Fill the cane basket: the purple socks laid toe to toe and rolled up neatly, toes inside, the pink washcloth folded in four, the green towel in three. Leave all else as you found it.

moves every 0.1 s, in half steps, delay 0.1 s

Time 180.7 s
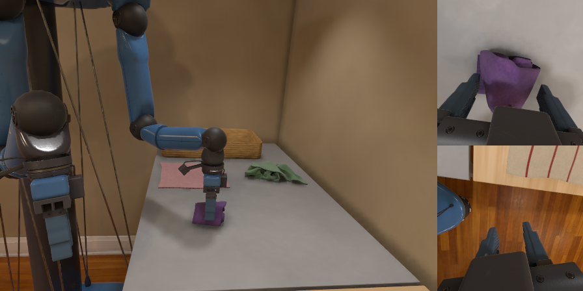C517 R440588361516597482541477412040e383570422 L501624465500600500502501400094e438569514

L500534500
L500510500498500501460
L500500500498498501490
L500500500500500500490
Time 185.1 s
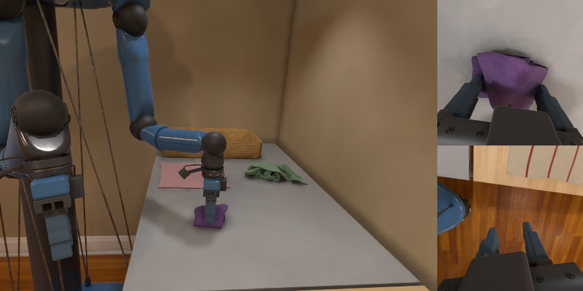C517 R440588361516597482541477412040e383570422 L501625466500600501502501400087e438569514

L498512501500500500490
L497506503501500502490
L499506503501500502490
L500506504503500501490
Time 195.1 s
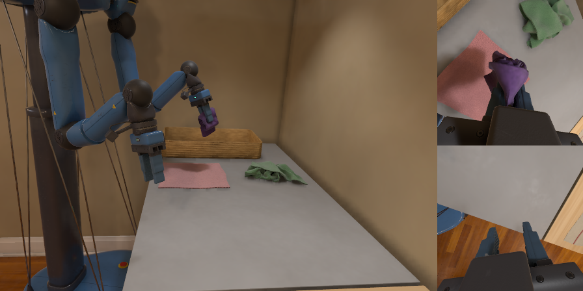C517 R463587443521597488567477430040e390570482 L493573577540591493564467430017e408570590

B486524523
B489519518
B493513512
B497506506
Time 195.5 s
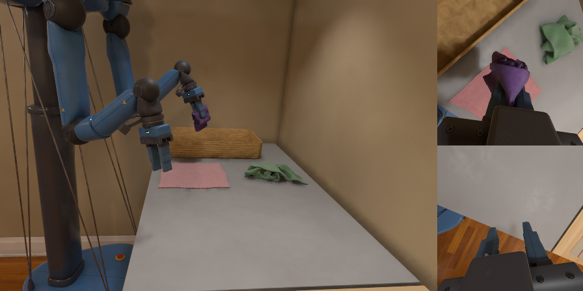C517 R464587460522597490572477434040e388570495 L485573595541591496568467435017e399570604

hold
hold
hold
hold
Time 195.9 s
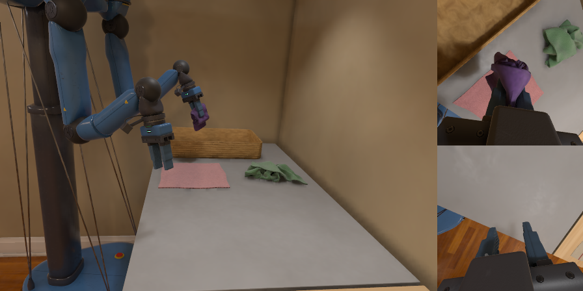C517 R464588463522597490573477436040e388570497 L484573599541591497569467436017e398570606

hold
hold
hold
hold
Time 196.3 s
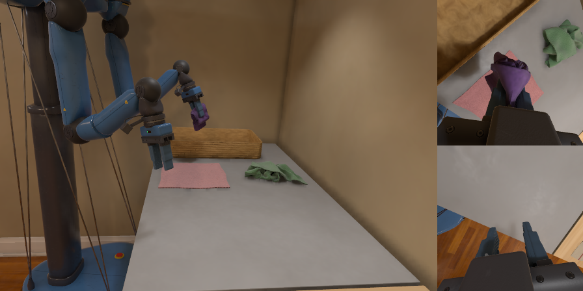C517 R464588463522597490573477436040e388570497 L483573599541591497569467436017e398570606

hold
hold
hold
hold
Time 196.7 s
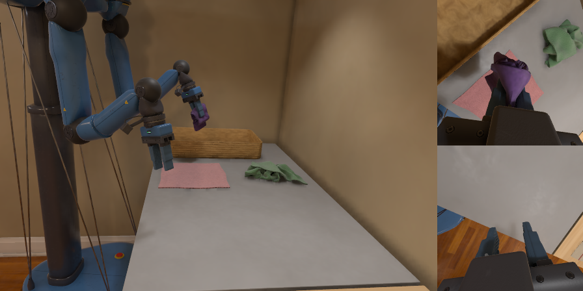C517 R465588463522597490573477435040e388570497 L484573599541591497569467436017e398570606

hold
hold
hold
hold
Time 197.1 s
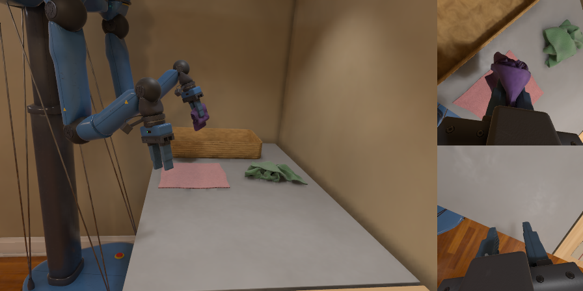C517 R464588463522597490573477436040e388570497 L484573599541591497569467436017e398570606

hold
hold
hold
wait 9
L503500507
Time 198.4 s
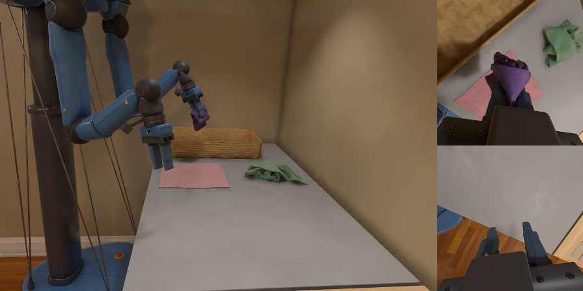C517 R464588463522597490573477435040e388570497 L484573599541591497569467436017e398570606

L520504539496488502500
L541506574492478502500
L551508591492474502500
L552510593492474502500
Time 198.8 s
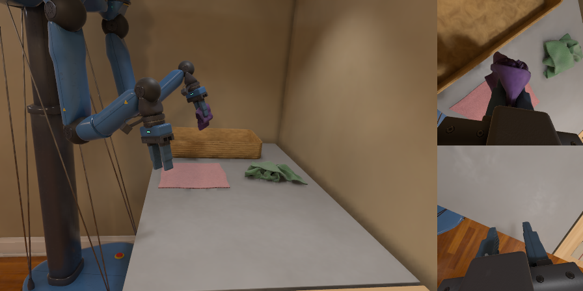C517 R464588463522597490573477435040e388570497 L489574610540592497575466444017e401569607

L550508594492474502500
L550506594492474502500
L549506592495474503500
L549508592495474503500
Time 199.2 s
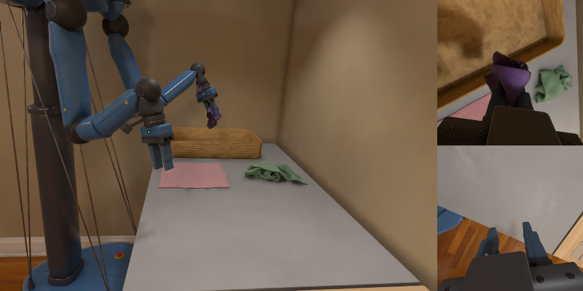C517 R464588463522597490573477435040e388570497 L501576630538592499585464461017e412566613

L551508591492474502500
L551508591492474502500
L551508591492474502500
L549506592494472501500
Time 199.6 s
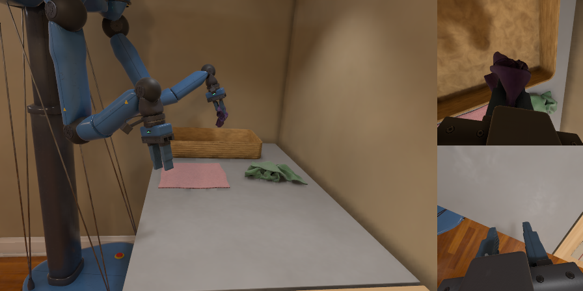C517 R464588463522597490573477435040e388570497 L510578648537593500591464477016e423561622

L547506593494472501500
L548506590494472501500
L549512583493472499500
L550524571493474499500
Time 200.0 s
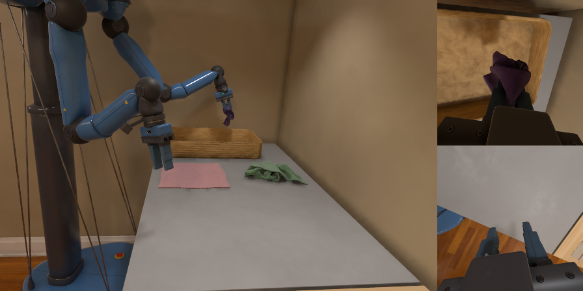C517 R464588463522597490573477436040e388570497 L521580668535594502594465498016e434552632

L542548543497482497500
L531570514499492494500
L524582500501498493500
L521582497503500492500
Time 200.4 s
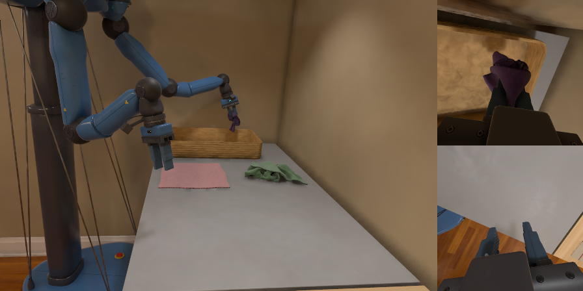C517 R465588463522597490573477436040e388570497 L531593679537593503592463511016e440546638

L524580495502500490500
L530576497500498487500
L538568500503498477500
L542558500505500467500
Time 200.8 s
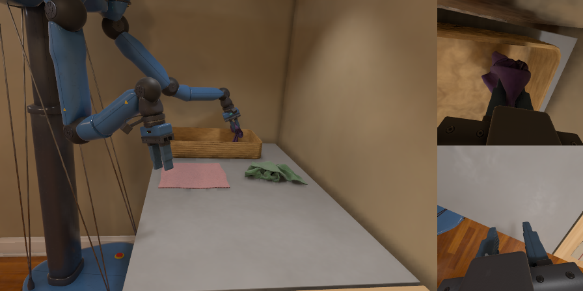C517 R464588463522597490573477435040e388570497 L536610679544590504589455510016e441545638

L542542500506500455500
L539530499504500447500
L518524501504500452500
L496520500506498460500
